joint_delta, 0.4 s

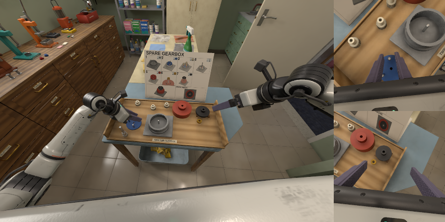R joints 20 73 -18 130 -116 77 33, 450 -317 188, 49 11 -87, 20 -98 0, 128. L joints 28 29 -32 98 -131 79 -19, 522 130 43, 29 -39 -87, -80 -60 0, 32. Torso joints 391. Base. Head -5 52. Camera 145 -7 573, 61 -6 -79, -9 -100 0

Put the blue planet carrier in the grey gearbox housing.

R501500500500500500500500 L500500501500500501499473
